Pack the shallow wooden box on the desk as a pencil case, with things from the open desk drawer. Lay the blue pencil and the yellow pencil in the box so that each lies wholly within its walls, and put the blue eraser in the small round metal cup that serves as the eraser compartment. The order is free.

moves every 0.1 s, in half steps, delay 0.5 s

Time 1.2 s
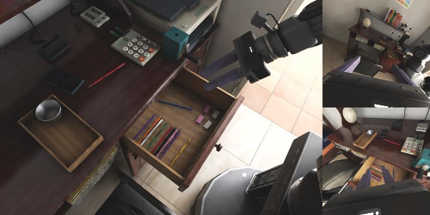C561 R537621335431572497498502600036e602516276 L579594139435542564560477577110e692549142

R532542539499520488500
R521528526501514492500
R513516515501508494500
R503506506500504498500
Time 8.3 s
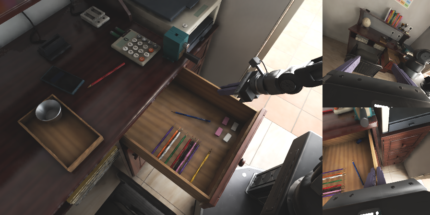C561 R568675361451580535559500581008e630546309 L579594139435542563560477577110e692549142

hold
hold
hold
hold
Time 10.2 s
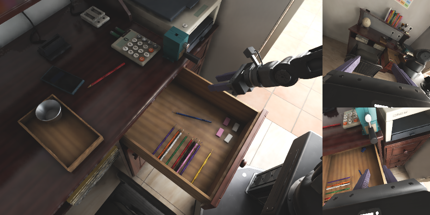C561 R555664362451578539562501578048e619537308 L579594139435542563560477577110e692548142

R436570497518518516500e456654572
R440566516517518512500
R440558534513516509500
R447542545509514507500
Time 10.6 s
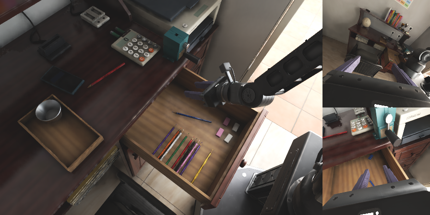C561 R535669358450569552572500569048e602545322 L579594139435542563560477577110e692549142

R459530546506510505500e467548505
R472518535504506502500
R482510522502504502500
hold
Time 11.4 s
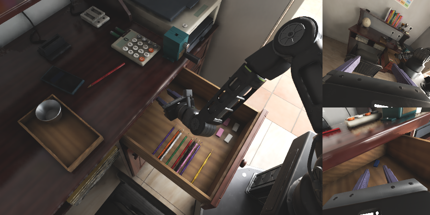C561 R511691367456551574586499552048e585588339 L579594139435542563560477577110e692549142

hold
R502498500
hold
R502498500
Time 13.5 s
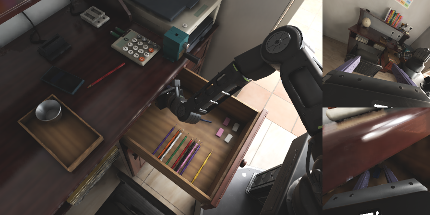C561 R502697381456550574586500551048e581593339 L579594139435542563560477577110e692549142

hold
hold
R500498498500500500494
hold
R500498500500500500494
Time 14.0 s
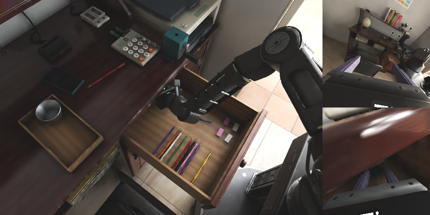C561 R502697381456550574586500551048e581594339 L579594139435542563560477577110e692549142

hold
R502500500500500500494
hold
R502500500500500500494
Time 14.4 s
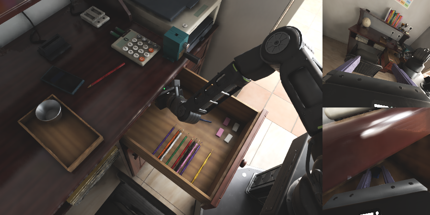C561 R502697381456550574586500551036e580594339 L579594139435542563560477577110e692549142

R500498500
R500498500500500500494
hold
R500498500500500500494
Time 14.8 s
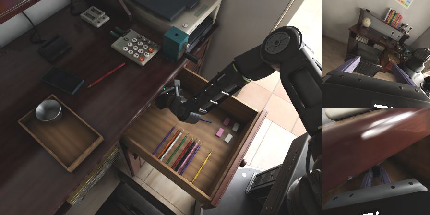C561 R502697381456550574586500551024e581594339 L579594139435542563560477577110e692549142

R502498498
R513488491
R526478483
R535472475e522472502 Le500500498
R543472468e524466500
R557468458e534464499
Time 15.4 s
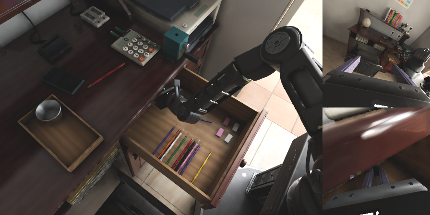C561 R502697381456550574586500551018e581594339 L579594139435542563560477577110e692549142

R570466449e545466497
R576460445e547464493
R572456447
R552446463e558464486
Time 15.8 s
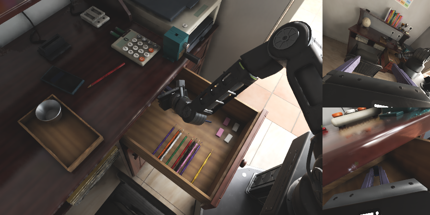C561 R507693378456551574586500551018e584590339 L579594139435542563560477577110e692549142

R530440479e554460483
R513450491e526458487
R502468498
R498484502
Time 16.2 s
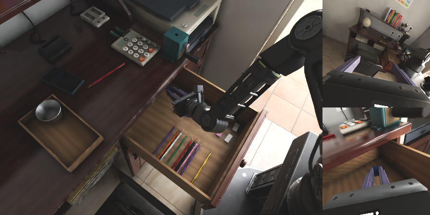C561 R522686367456551574586500551018e593581338 L579594139435542564560477577110e692549142

hold
hold
hold
R498480500500504500500
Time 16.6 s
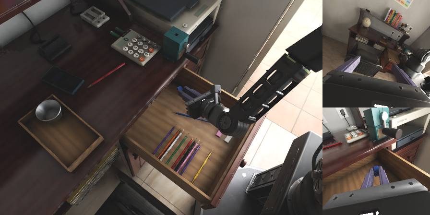C561 R530674361456551574586500551018e603571335 L579594139435542563560477577110e692549142

R496456498498510500500
R492430497496516500500
R488412497496520498500e479418470
R483402494496520496500e472406457
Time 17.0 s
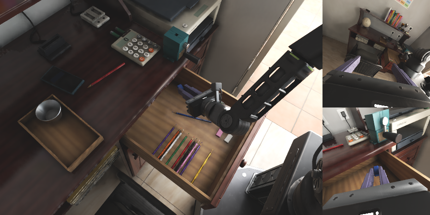C561 R530672361456550574586500551018e603569335 L579594139435542563560477577110e692549142

R473402491494518495500e477410451
R457412492492510495500e479424452
R437424489491502493500e478442460
R417442487489492491500
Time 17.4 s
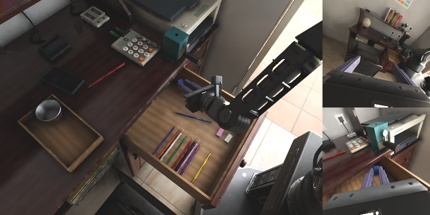C561 R528660361463552577590501543018e602562332 L579594139435542563560477577110e692549142

R405458486489484489500
R397472485489478489500
R395482485487474491500
R395488483487472491500e459506506
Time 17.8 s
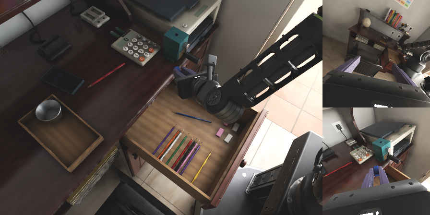C561 R521640359473557577594499534018e597543322 L579594139435542563560477577110e692549142

R395490481487472491500e455512509
R396492475489470491500e451516509
R399494468489470491500e451524511
R402498458489470493500
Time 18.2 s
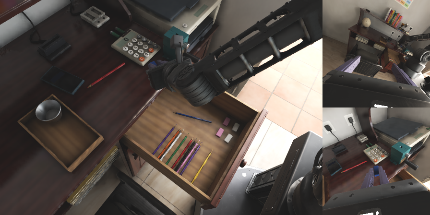C561 R499632356469566568589494546018e589536317 L579594139435542563560477577110e692549142

R405502450488468495500
R409504442490468495500
R414508437492470495500
R421512430492470497500
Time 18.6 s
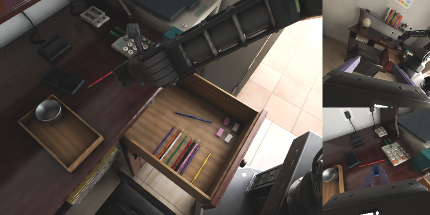C561 R475630351461575554576492565018e578539319 L579594139435542563560477577110e692549142

R427516426492470499500
R441514432494474501500
R454512443496480502500
R470508459496486502500
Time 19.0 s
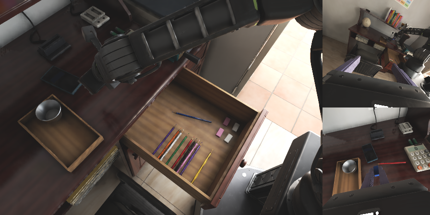C561 R457631341455580540561495579018e566546321 L579594139435542563560477577110e692549142

R483506474498490500500
R493502487
hold
R502498500498500502500
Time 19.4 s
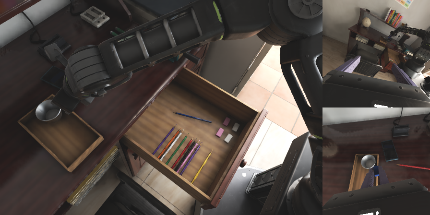C561 R440634325450583525542498591018e555555322 L579594139435542563560477577110e692549142

hold
hold
hold
hold
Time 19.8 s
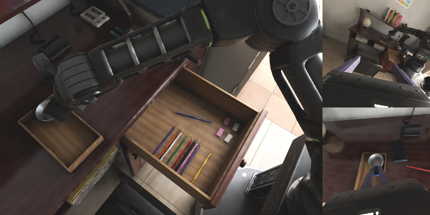C561 R435636318448583520535500594018e551559322 L579594139435542563560477577110e692549142

R504498500
hold
R504496500
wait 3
R487506507
R470516515
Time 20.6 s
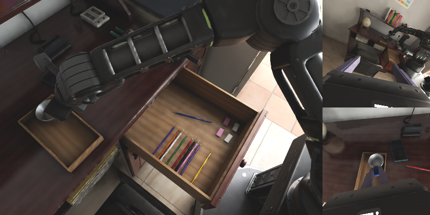C561 R435636318447583519535501594018e551559322 L579594139435542563560477577110e692549142

R454526521
R447532523
R460540518
R475546511502502502500
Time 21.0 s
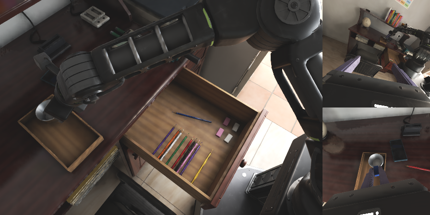C561 R435636318447583519535501594018e551559322 L579594139435542563560477577110e692549142

R485540507
R491532505
R495526506
R496518502500500500510
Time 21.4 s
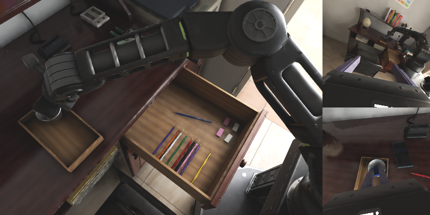C561 R425643323448583518535501594018e543567321 L579594139435542563560477577110e692549142

R498508500500500500508
hold
hold
hold
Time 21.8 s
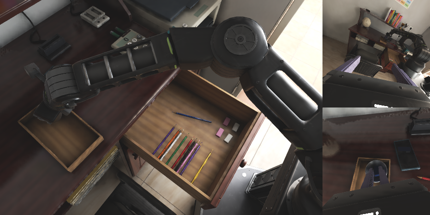C561 R421651324448583519535500593018e539575320 L579594139435542563560477577110e692549142

hold
hold
hold
hold
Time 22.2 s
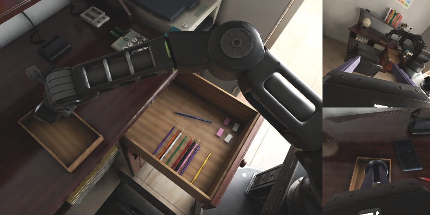C561 R421654324448583520535500593024e538576320 L579594139435542563560477577110e692549142

hold
R508478499
R514456497
R517440496
R515436493e516460500
R510458497e507454489
R504484498e496454478
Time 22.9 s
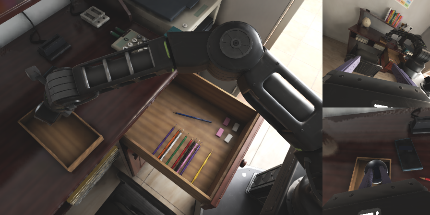C561 R421654324448583519535500593026e538577320 L579594139435542563560477577110e692549142

Re491454471
Re491456469
Re491462469
Re491468469
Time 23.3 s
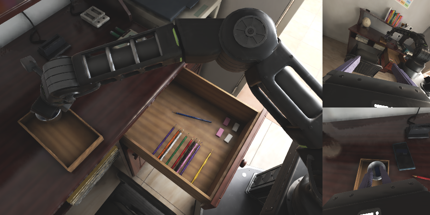C561 R423642323448583520535500593026e541569320 L579594139435542564560477577110e692549142

R514488503500500500510e502464476
R541466508502502502500e531448489
R569456515e557430492
R591472519502504502500
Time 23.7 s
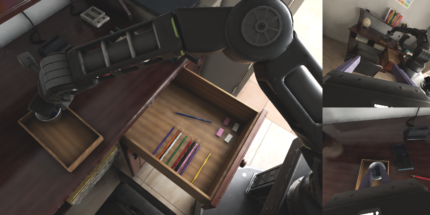C561 R423641323448583520536500593026e540559314 L579594139435542563560477577110e692549142

R600492522502506504500
R604502523500506504500
R604502523500504502500
R602502523502504502500
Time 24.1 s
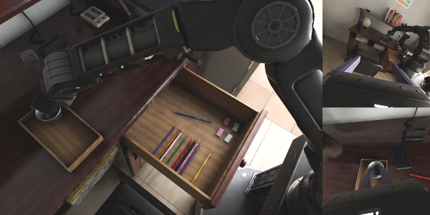C561 R427638324447582521536500593029e542550310 L578594139435542564560477577110e692549142

R594504522502506502500
R577504518
R563504516500502502500
R557504516500502502500
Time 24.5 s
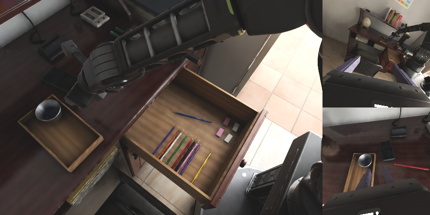C561 R448634329445580524540500592036e555533303 L579594139435542564560477577110e692549142

R557504514500504500500
R560504518500504500500
R562504520500504502500
R568506521502504502500
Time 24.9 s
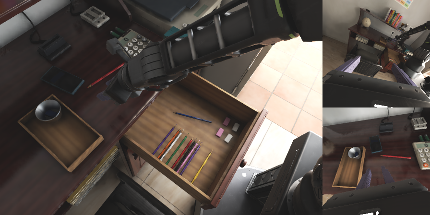C561 R468635333445579526543500590036e562523291 L579594139435542564560477577110e692549142

R584510527502504500500
R595514532500506500500e551494515
R599518534498506500500e554498520
R599522536498506500500e548502519
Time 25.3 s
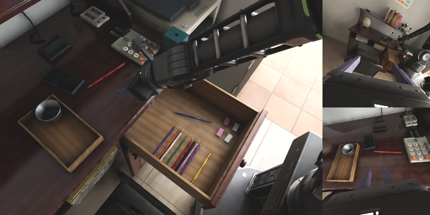C561 R480636337445579528545500589036e567520288 L579594139435542564560477577110e692549142

R599524538498506498500e544504521
R596526540498506498500e546508527
R594528542498506498500e551512531
R592530542498506496500e561518534
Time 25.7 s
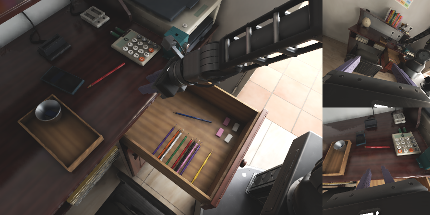C561 R498638342445578531548500588036e575519288 L579594139435542564560477577110e692549142

R592532544500508496500e567522535
R592536544500506498500e569528535
R588542541498506498500e567536535
R582548541498506498500e561540536
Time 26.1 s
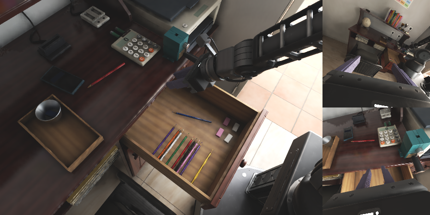C561 R519644351447578532552501585036e585520293 L579594139435542564560477577110e692549142

R573550536500506498500e553542536
R564550527e543540529
R552546507e536536520
R541542492e526528517
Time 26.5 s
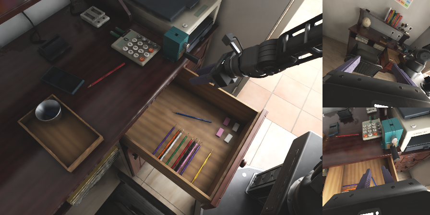C561 R540651360449579534556500583036e600525301 L579594139435542564560477576110e692549142

R536542482502502500500e516522516
R530540479e511522515
R524530484e509518511
R515518489500500500500e505512509
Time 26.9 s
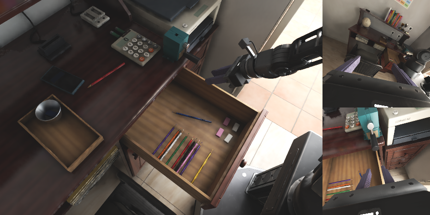C561 R556662367451580535559501581036e613535309 L579594139435542564560477577110e692549142

R507508495e502504504
Re500502500
hold
hold
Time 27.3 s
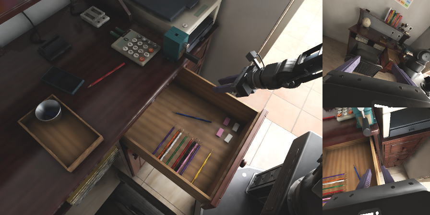C561 R564672364451579536559500581036e618541313 L579594139435542563560477577110e692549142

hold
hold
R498500500
R496502500
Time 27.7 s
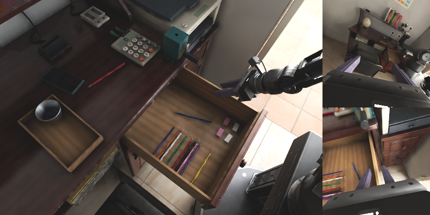C561 R566674363450579536559500581036e619542314 L579594139435542563560477577110e692549142

hold
hold
R500498500500500500464
hold
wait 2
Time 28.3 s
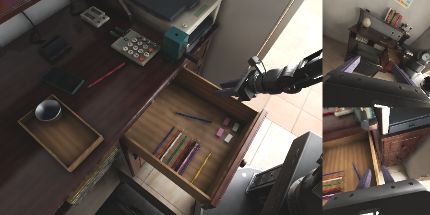C561 R566675363451579536559500581036e618542314 L579594139435542563560477577110e692549142

hold
hold
hold
hold
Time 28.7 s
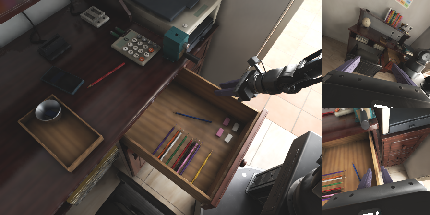C561 R566674363451579536559500581026e618542314 L579594139435542563560477577110e692549142

hold
R493500505
R483500512
R472500521
R463500526
R459500530
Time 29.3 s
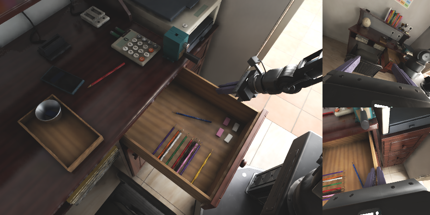C561 R566674363451579536559500581008e618542314 L579594139435542563560477577110e692549142

R457500532
R459500530
R461500528
R467500525
